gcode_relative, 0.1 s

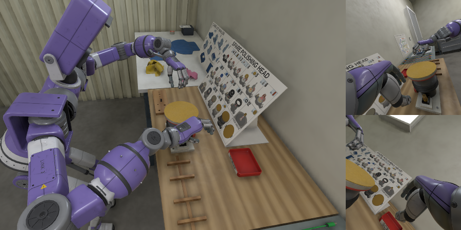R 573 -226 188, 64 17 -75, 68 34 65, 40, tips 15 19 125, 21 74 125, 4 74 125, -12 75 122. L 540 101 198, -1 -42 -91, -56 75 -34, 38, tips 15 -21 124, 21 -73 125, 4 -73 125, -12 -74 122. Base. Camera 369 -699 703, 15 75 -65, 98 -17 3

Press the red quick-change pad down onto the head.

T1 G91 G1 X-2.5 Y3.8 Z-1.7 A-1.6 B3.4 C1.3 S40.3
T2 G91 G1 X0.0 Y0.0 Z0.0 A0.0 B0.0 C0.0 S37.2
